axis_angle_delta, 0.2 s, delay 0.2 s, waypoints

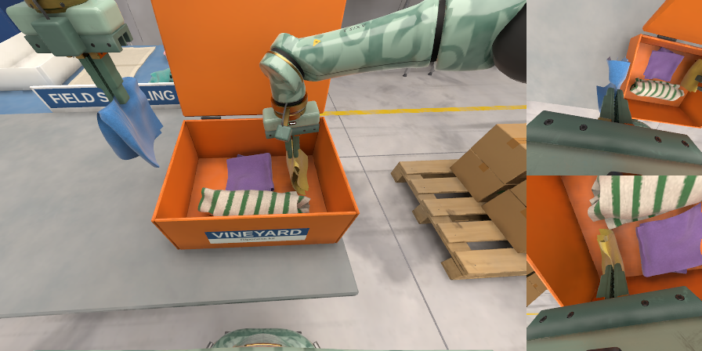R 524 -73 104, 0 -16 -99, -3 99 -16, 3. L 482 244 280, 0 -1 -100, 0 -100 1, 3. Base. Head 0 52. Camera 162 0 467, 62 0 -78, 0 -100 0

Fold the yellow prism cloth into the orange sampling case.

right position: 0.0 4.0 -2.0; rotation: -0.99 -0.15 0.00 3.5; gripper: 0.2
left position: 0.0 0.0 0.0; rotation: 0.96 0.28 -0.02 0.3; gripper: 0.5
base: 0.0 0.0 0.0
head: 0.5 0.0
